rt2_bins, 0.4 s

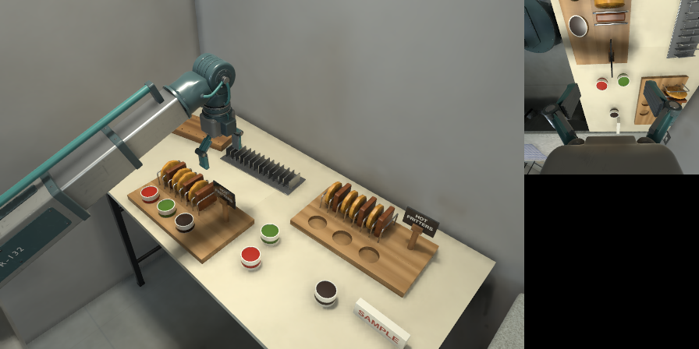R 700 -56 1033, 0 0 -100, 100 2 0, 96. Base. Camera 224 -673 1636, 54 54 -65, 70 -71 0

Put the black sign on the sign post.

0 128 128 128 128 128 128 0 128 128 128
